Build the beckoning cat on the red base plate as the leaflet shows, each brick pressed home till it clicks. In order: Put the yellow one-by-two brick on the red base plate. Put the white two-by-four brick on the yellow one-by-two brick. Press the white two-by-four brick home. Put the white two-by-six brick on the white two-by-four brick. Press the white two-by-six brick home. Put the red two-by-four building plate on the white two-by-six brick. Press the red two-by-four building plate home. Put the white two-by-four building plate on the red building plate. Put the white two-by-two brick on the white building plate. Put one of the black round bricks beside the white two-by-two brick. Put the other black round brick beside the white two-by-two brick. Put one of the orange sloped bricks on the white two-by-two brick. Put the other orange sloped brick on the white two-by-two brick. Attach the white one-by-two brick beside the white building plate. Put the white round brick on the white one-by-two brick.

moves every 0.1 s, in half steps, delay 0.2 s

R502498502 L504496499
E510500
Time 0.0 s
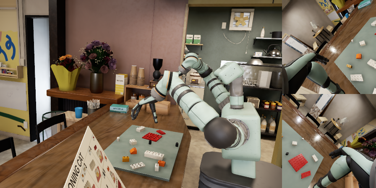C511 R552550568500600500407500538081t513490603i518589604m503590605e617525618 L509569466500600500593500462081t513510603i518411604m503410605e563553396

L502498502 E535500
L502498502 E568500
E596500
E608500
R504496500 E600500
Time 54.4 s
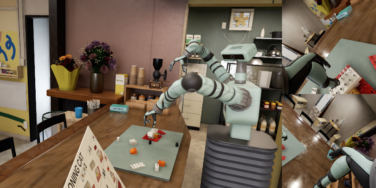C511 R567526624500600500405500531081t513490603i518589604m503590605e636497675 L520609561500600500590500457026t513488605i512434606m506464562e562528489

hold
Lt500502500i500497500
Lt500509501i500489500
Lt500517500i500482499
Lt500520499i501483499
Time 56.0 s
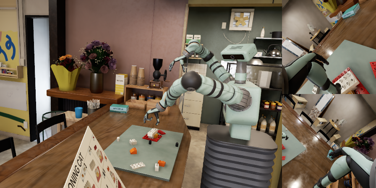C511 R567526624500600500405500531081t513490603i518589604m503590605e635497675 L524606564496600502596504471039t513496599i513424602m506464562e561527492

L556512548499430502500t500501500i500498500
L554520544499436502500t500494499i500504499m500500499
L547528539500444500500t500499500i500502500m499500500e514500616
L534534525501462498500t500497500i500504499e529484608
L517534511500480500500t500501499i500499500m500500501e543468599
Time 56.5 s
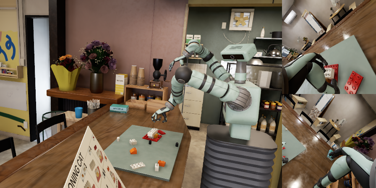C511 R567526625500600500405500531081t513490603i518589604m503590605e635497675 L538610577496600499595504531030t513490591i513431592m506464562e559523524

L505526503500490500500e532480567
L501518498e514498530
L500512496e502508513
L501506498e501506507
L501500498
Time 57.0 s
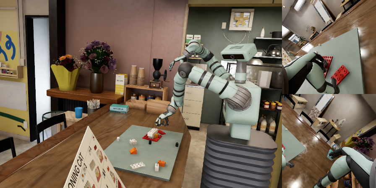C511 R567526625500600500405500531081t513490603i518589604m503590605e635497675 L542618580497600498587504550027t513488590i513433591m505464563e566519545

hold
hold
L502508501500498500500e504506514
L501518503e512506529
L501522503500498500500e511512531
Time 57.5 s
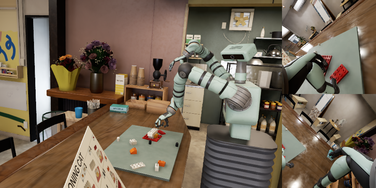C511 R567526625500600500405500531081t513490603i518589604m503590605e635497675 L542620580497600498587504550028t513489590i513433591m505464563e566519546

L502524501e511514531
L501522498e508516524
L501516498e505512516
L501510498e503508511
L501504498
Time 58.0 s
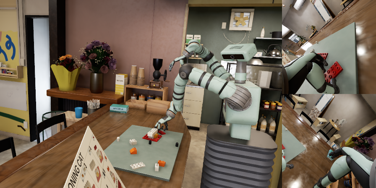C511 R567526625500600500405500531081t513490603i518589604m503590605e635497675 L542627581497600498586504551028t513489590i513433591m505464563e569521553

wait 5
L502498496
hold
hold
hold
L501498498t500495500i500505500
L501500498
Li500505500
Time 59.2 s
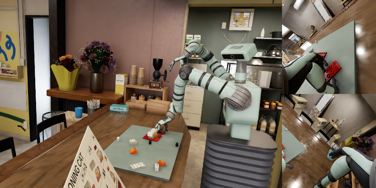C511 R567526625500600500405500531081t513490603i518589604m503590605e636497675 L542628581497600498586503551028t513489590i513433591m505464563e570523555

Li501505500
Lt501499500i501505500
Lt501499500i501505500
Lt500497500i500505500
Lt499500500i500501500
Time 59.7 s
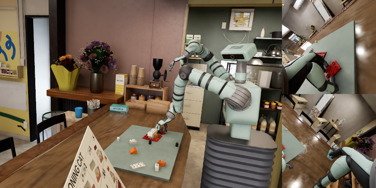C511 R567526625500600500405500531081t513490603i518589604m503590605e636497675 L542628581497600498586503551019t513483590i514441591m505464563e570523555

Lt500497499i501503498m500500498
L501496498t500494498i501506497m500500497
L501488498
L502476496t500492498i501509497m500500497
L499452493500506500500m500500497
L495432488500514500500
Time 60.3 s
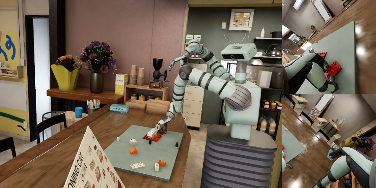C511 R567526625500600500405500531081t513490603i518589604m503590605e635497675 L542627581497600498586503551016t514482591i514442591m505464560e570522555

L487432473500530500500m500500497
L477442458500548500500e473462393
L467460446500564500500e445504338
L460476438500572500500m500500498e445540301
L456484434502572501500e472546309
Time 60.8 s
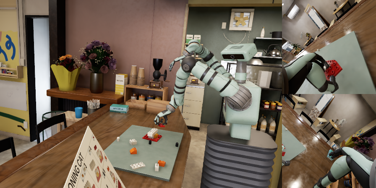C511 R567526625500600499405500531081t513490603i518589604m503590605e635497675 L540614577497600498594504535016t514482591i514442592m505464556e568510539

L459488436502570501500e502534343
L471498448499558502500m500499499
L481508467499540502500e508526434
L490516485500522500500e499532463
L497520496e494530481
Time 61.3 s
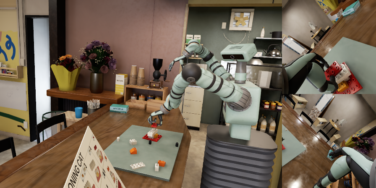C511 R567526624500600500405500531081t513490603i518589604m503590605e636497675 L528609560496600501594504467016t514482591i514442592m505463554e563518496

L500516500
L500510500
hold
L503500499
hold
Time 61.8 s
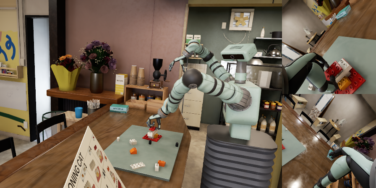C511 R567526625500600500405500531081t513490603i518589604m503590605e635497675 L526614558496600501591504458017t514482591i514442592m505463553e562524491

hold
hold
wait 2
L504496502
hold
hold
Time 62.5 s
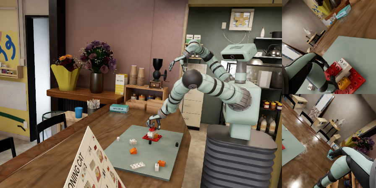C511 R567526625500600500405500531081t513490603i518589604m503590605e635497675 L526614558496600501591504458017t514482591i514442592m505463553e562525491

hold
L504498502504502497500
L503496504508502497500
L502498501505502498500
L503500499
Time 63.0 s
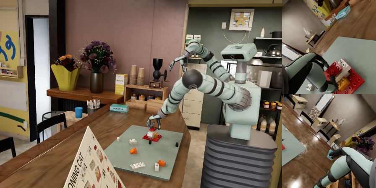C511 R567526625500600500405500531081t513490603i518589604m503590605e635497675 L526614559498600503590504458017t514482591i514442592m505463553e562525491

L503502499
L502502501
L502502501
hold
L503500499
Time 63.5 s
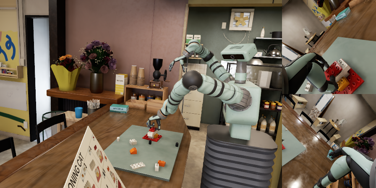C511 R567526624500600500405500531081t513490603i518589604m503590605e635497675 L526615559498600505590504457017t514482591i514442592m505463553e562526490

hold
L502500501
hold
hold
L503506499t501487495i503513495
L503514499t502481491i504519490
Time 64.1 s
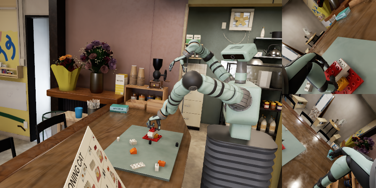C511 R567526624500600500405500531081t513490603i518589604m503590605e635497675 L526615559498600505590504457017t514482591i514442592m505463553e562526490

L502520501i504520490
L502524501i503520489
L501528498501500498500t503481493
L501526498
hold
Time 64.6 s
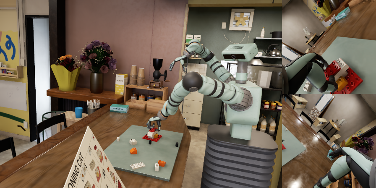C511 R568526624500600500405500531081t513490603i518589604m503590605e635497675 L527617559498600505590504457015t514480589i516443591m505463553e561528490

hold
L502506501
L502498501
L500496500
L501494498
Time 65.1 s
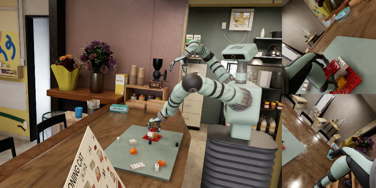C511 R567526624500600500405500531081t513490603i518589604m503590605e635497675 L527618559498600506590504457014t514480589i519443590m505462553e561529490

hold
hold
hold
hold
L502498501
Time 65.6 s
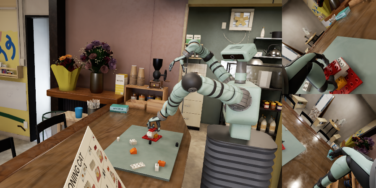C511 R567526625500600500405500531081t513490603i518589604m503590605e635497675 L526617559498600505590504457014t513480590i519443591m505462553e562528489

Lt501491497i498511496
Lt501500500i500501500
Lt500501500i501500500
Lt500502500i501499500
Lt500503500
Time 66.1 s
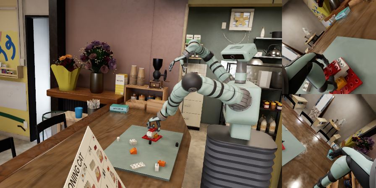C511 R567526625500600500405500531081t513490603i518589604m503590605e635497675 L526617559498600505590504457016t513480591i519441592m505462553e561528489

Lt500503500i500498499
Lt498508500i497491499m500501504
Lt498508500i495490499m500501506
Lt500505500i496493500m500501506
Li497498500m500500505
L503492499t502500500i498500500
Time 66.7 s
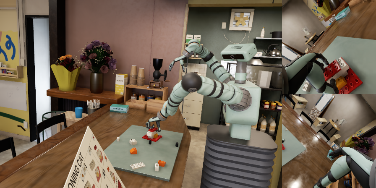C511 R567526624500600500405500531081t513490603i518589604m503590605e635497675 L526617559498600505590504457029t511489591i516432591m505464558e561528489

L503482499i498501500m500500502
L503476499
L503472499
L504474500e506480501
L503480499e504484505
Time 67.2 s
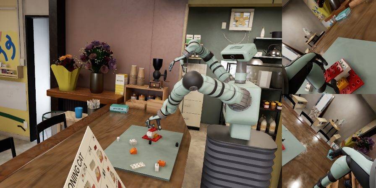C511 R567526624500600500405500531081t513490603i518589604m503590605e635497675 L526614559498600505590504457029t513490591i513432591m505464562e562526489

L503488499
L503492499
hold
hold
hold
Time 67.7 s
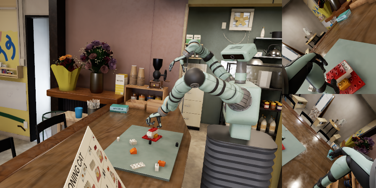C511 R567526625500600500405500531081t513490603i518589604m503590605e635497675 L527611558498600505590504457029t513490591i513432591m505464562e564523488

Lt500498500i500502500
Lt500495499i500505499m500500499
L502494501499504502500t500498500i500502500m500499500
L501490503496512503500t500501500i500499501m500500501
L501490503495516502500
L503496504496518503500
L504506502496514503500
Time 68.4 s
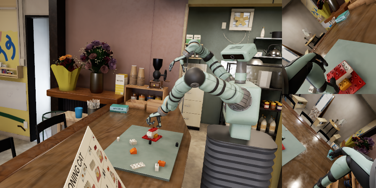C511 R567526624500600500405500531081t513490603i518589604m503590605e635497675 L527610559498600504588504453026t513487590i513434591m505463562e564522488

L503518499
L502522501500502500500
L502520501
L502514501
L503508499
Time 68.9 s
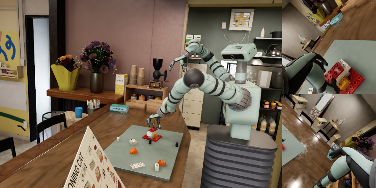C511 R567526625500600500405500531081t513490603i518589604m503590605e635497675 L527613559497600502583504445028t513489591i513433592m505464563e563524489

L504502500
hold
hold
hold
Lt501495500i501505500
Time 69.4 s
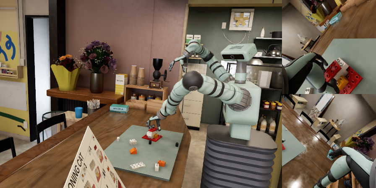C511 R567526624500600500405500531081t513490603i518589604m503590605e635497675 L527616559497600502583504445028t513489591i513433592m505464563e562526489

hold
Li500505500
Lt500497500i500505500
Li500505500
Lt499500500i501505500
Lt500504500i501505500
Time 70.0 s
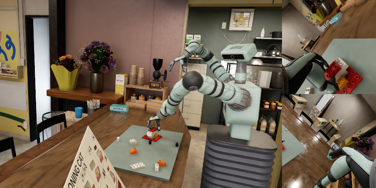C511 R567526624500600500405500531081t513490603i518589604m503590605e635497675 L527616559497600502583504445019t514483591i514440592m505464563e562526489

Lt500500499i500502499
Lt500496499i500502498m500500498
Li500501499m500500497
Lt501495499i501503499
L500494500i501505499m500500497
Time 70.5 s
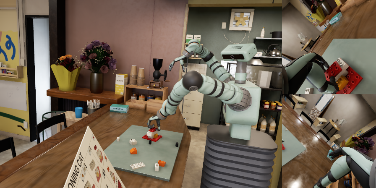C511 R567526624500600500405500531081t513490603i518589604m503590605e635497675 L527616559497600502583504445017t513483590i514443591m505464562e562526489

L500492500t501496499i501506498m500500497
L503490499t500496499i501507498
Lt500494498i501509497m500500497
L502494501
Lt500492497i501510496m500500498
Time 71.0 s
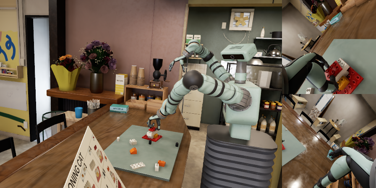C511 R567526625500600500405500531081t513490603i518589604m503590605e635497675 L527615559497600502583504445016t514482591i515442592m505464557e563526489

hold
Lm500499498
L501496498503496499500
L498494499507490495500
L498496499507490495500
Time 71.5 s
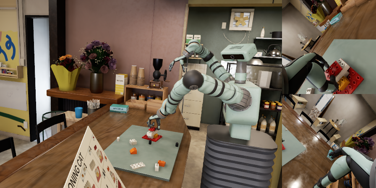C511 R567526625500600500405500531081t513490603i518589604m503590605e635497675 L526614559497600502583504445016t514482591i514442592m505463554e563525489

L500500500
L503502499
L503502499
L502502501
L502500501
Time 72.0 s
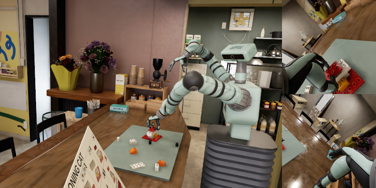C511 R567526624500600500405500531081t513490603i518589604m503590605e635497675 L526615559499600506586503450016t514482591i514442592m505463554e563526488

L503500499
L503500499
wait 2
L503508499t500487495i503515494
L503514499t501482492i504519490
L503520499
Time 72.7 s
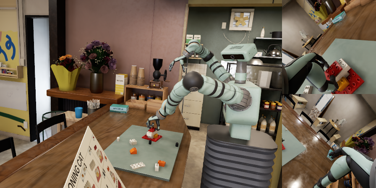C511 R567526625500600500405500531081t513490603i518589604m503590605e635497675 L526616559499600506586504450016t514482591i514442592m505463554e562527488

L502526501i504520489e492516507
L502526501t501481492e492518507
L501524498e494518503
L501524498e494516508
hold
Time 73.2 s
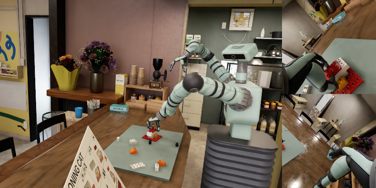C511 R568526624500600500405500531081t513490603i518589604m503590605e635497675 L526617559499600506586504450017t515481590i514442591m505463554e562529488

L501508498
L501500498
L503496499
L503494499
hold
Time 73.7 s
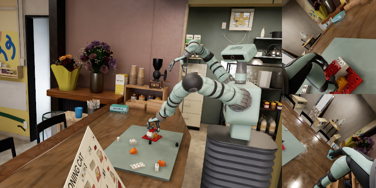C511 R567526625500600500405500531081t513490603i518589604m503590605e635498675 L526618559500600506586503450016t515481591i515442591m505463554e562528489

Lt502480491i504521489m500499499
hold
hold
hold
L502496501t501484494i503516493
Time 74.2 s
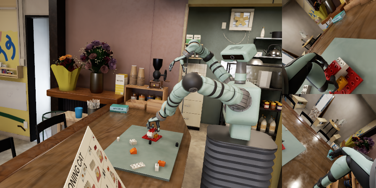C511 R567526624500600500405500531081t513490603i518589604m503590605e636498675 L526617559499600506586503450017t515482592i514443592m505462553e562528488

Lt500494498i501506498
Lt500501500i500499500
L503494499t500502500
L503488499t500503500i500498500
L502482496t500503500i500498500
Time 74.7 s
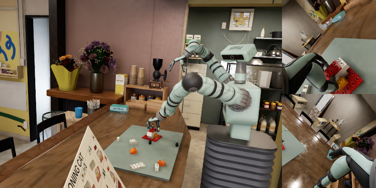C511 R567526624500600500405500531081t513490603i518589604m503590605e635498675 L526617559499600506586503450018t515482592i514441592m505462553e562528489

L498474483500502500500t499505500i499494500m500501502
L494468465500504500500t498505499i499492499m500501505
L486472432500510500500t498503499m500502506e533484445
L478484400499516502500t500501499m500501506e544504421
L474494387499520502500i500499500m500500505e547510423
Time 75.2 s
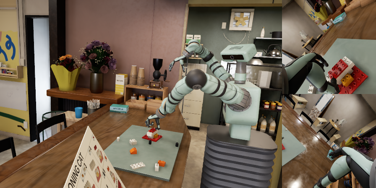C511 R567526625500600500405500531081t513490603i518589604m503590605e635498675 L525612553500600506585504447027t513488591i513435592m505463556e565524485

L473500384497520501500e542506443
L474500391497518501500e536512453
L476500404496516503500e535530451
L476500404496518503500t499500500e536544449
L476498392497520501500e532546456
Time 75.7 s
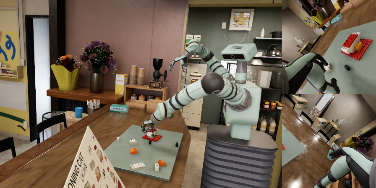C511 R567526624500600500405500531081t513490603i518589604m503590605e636497675 L518611526500600505576504435028t514489591i513433591m505463562e577525466

L475498385499522502500e527540467
L472500381499522502500
L471502383499522502500e504542488
L473506388499520502500e494554494
Re497504501 L476512404498516504500e488564501
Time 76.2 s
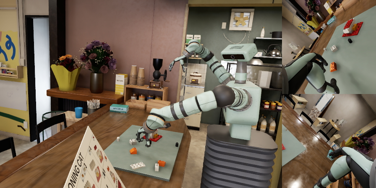C511 R567526624500600500405500531081t513490603i518589604m503590605e635497675 L510612495499600504563503422028t513489591i513433591m505463562e585536455

L484520433499512502500e486562506
L494524460499506502500e486550506
L499524484e495532504
L504516497e495520502
L503510504e496516503
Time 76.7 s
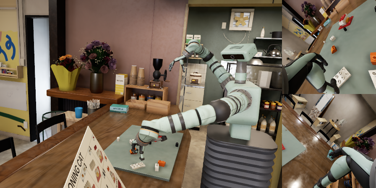C511 R567526624500600500405500531081t513490603i518589604m503590605e635498675 L504617472498600504552504414028t513489591i513433591m505463562e583551455

L501502503
L504500502
hold
hold
hold
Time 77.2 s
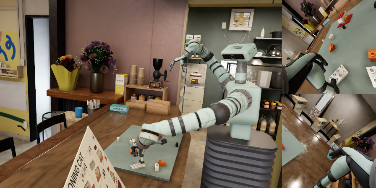C511 R567526624500600500405500531081t513490603i518589604m503590605e635498675 L504620472498600503552504414028t513489591i513433591m505463562e583554455

hold
hold
L503494504
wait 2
L505504498
L508512497
L507520499e504524500
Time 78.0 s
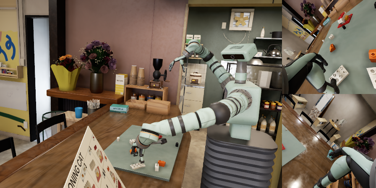C511 R567526624500600500405500531081t513490603i518589604m503590605e635498675 L504620472498600503552504415028t513489591i513433591m505463562e583554455

L506524501e502532501
L504522500e498526504
L502516501e497520505
L503508504e498516504
L504504502e496514503
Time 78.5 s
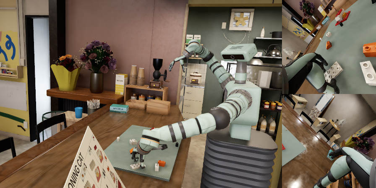C511 R567526624500600500405500531081t513490603i518589604m503590605e635498675 L505626472498600503552504415028t513489591i513433591m505463562e584559455

hold
hold
hold
Lt501495500i501505500
L504498502
Li501505500
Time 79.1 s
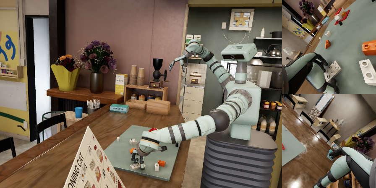C511 R567526624500600500405500531081t513490603i518589604m503590605e635498675 L505628472498600503552504414028t513489591i513433591m505463562e584562455

Lt500497500i500505500
Li500505500
Lt500500499i500505500
Lt500504500i501505500
Lt500501500i500501500
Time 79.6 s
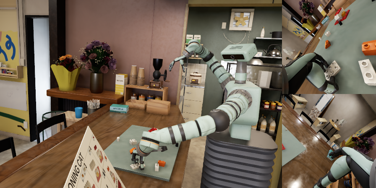C511 R567526624500600500405500531081t513490603i518589604m503590605e635498675 L505628472498600503552504414018t513483591i514441591m505463562e584562455

Lt500496500i500502499m500500499
L502494501t500496499m500500497
L502488501t501495499i501504499e502506501
L504478502i501505499m500500497e506502497
L508458511500498500500t500496499i501506498m500500498e513488489
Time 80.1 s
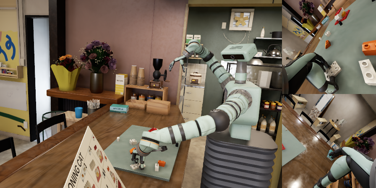C511 R567526624500600500405500531081t513490603i518589604m503590605e635498675 L505628472498600503552504414017t513483590i514443591m505463560e584562455

L513440527500494500500t500495498i501507497m500500497e522478480
L520438560500490500500t500494498i501508497e523468478
L526446593500486500500e520456483
L531460613500482500500t500493497i502509496m500500498
L533474622501480498500
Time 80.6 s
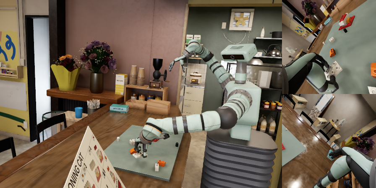C511 R567526624500600500405500531081t513490603i518589604m503590605e635498675 L507617478498600503555504417016t514482591i514443592m505463556e589557451

L534482624503480499500
L533484626502480501500m500499498
L533484626502480501500
L534482624503480499500
L534482624501480498500
